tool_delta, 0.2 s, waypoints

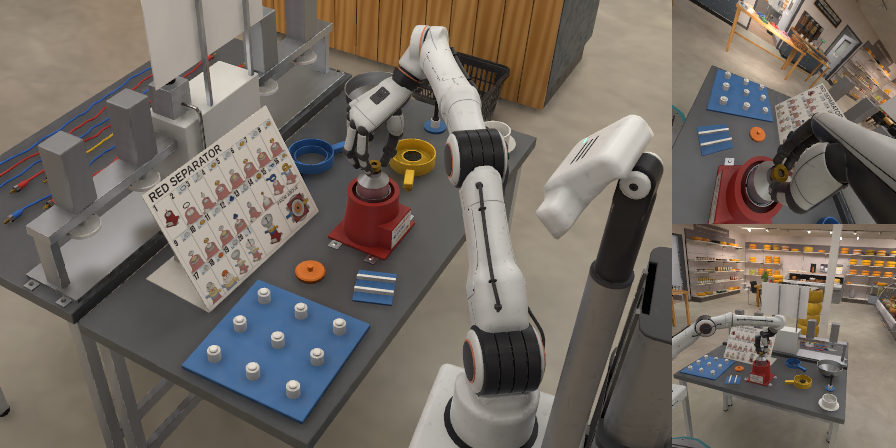R 85 1115 1524, -3 100 -1, -89 -3 -46, 26, tips 21 38 177, 34 84 179, 9 87 178, -14 57 94, -30 55 85. Base. Camera 2086, 0 65 76, 100 0 0

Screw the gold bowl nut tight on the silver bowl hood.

R500501500500500500483t501509498i499493498m500496499r500501498l501500499 B500500500
